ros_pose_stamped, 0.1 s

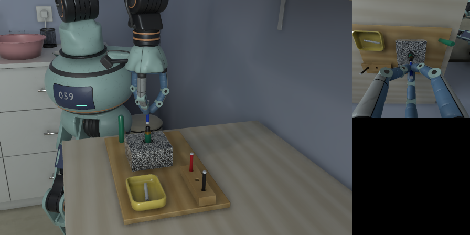R 373 352 150, 0 0 -100, -100 1 0, 2, tips 0 -8 146, 7 4 146, -9 5 146. Base. Camera 1126 563 446, -91 -17 -38, -19 98 2
pose: {position: {x: 0.3725, y: 0.3520, z: 0.1502}, orientation: {x: 0.703, y: -0.711, z: -0.002, w: 0.001}}
gripper: {position: 0.0019}
thumb: {thumb_x: 0.0000, thumb_y: -0.0083, thumb_z: 0.1458}
index: {index_x: 0.0072, index_y: 0.0038, index_z: 0.1463}
middle: {middle_x: -0.0090, middle_y: 0.0053, middle_z: 0.1463}
base: {forward: 0.0000, left: 0.0000, turn_left: 0.000}

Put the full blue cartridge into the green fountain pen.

pose: {position: {x: 0.3717, y: 0.3515, z: 0.1444}, orientation: {x: 0.703, y: -0.711, z: -0.002, w: 0.001}}
gripper: {position: 0.0000}
thumb: {thumb_x: 0.0000, thumb_y: 0.0015, thumb_z: 0.1410}
index: {index_x: -0.0060, index_y: -0.0036, index_z: 0.1381}
middle: {middle_x: 0.0040, middle_y: -0.0023, middle_z: 0.1382}
base: {forward: 0.0001, left: 0.0000, turn_left: 0.000}
